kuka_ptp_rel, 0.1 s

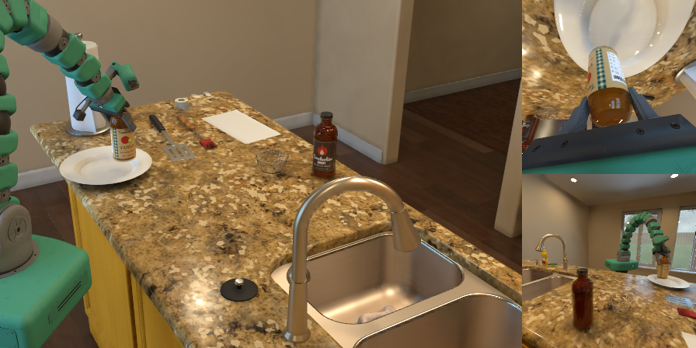R joints 6 6 -12 28 34 6 -5, 617 -33 156, 51 -15 -85, 29 96 0, 66. Torso joints 385. Camera -1020 -875 883, 87 23 -44, 26 -97 1

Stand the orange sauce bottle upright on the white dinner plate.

PTP_REL {A1 -1.54, A2 0.02, A3 -1.14, A4 -0.08, A5 1.15, A6 0.23, A7 2.01}
GRIP(55.9)
